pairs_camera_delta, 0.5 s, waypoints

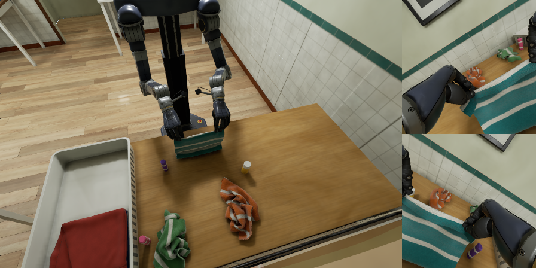R -95 13 883, 27 79 55, 23 50 -84, 0, tips 13 41 124, 21 44 123, 3 54 126, -12 47 122, -28 49 110. L 79 -26 908, -6 87 49, -24 -49 84, 0, tips 16 -40 124, 22 -53 127, 4 -53 125, -12 -47 121, -28 -49 109. Base. Camera 1733, -1 -59 -80

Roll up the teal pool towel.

R: position x=+5 y=+25 z=+5 thumb thumb_x=+6 thumb_y=+31 thumb_z=-16 index index_x=-2 index_y=-12 index_z=-6 middle middle_x=+1 middle_y=-11 middle_z=-5 ring ring_x=+0 ring_y=+0 ring_z=+0 little little_x=+0 little_y=+0 little_z=+0 | L: position x=+4 y=+25 z=+5 rotation rx=+0.8 ry=-0.2 rz=+0.1 thumb thumb_x=+3 thumb_y=-30 thumb_z=-15 index index_x=-2 index_y=+20 index_z=-9 middle middle_x=+0 middle_y=+7 middle_z=-3 ring ring_x=+0 ring_y=+0 ring_z=+0 little little_x=+0 little_y=+1 little_z=+1 | base forward=+1 left=+0 turn_left=+0.0
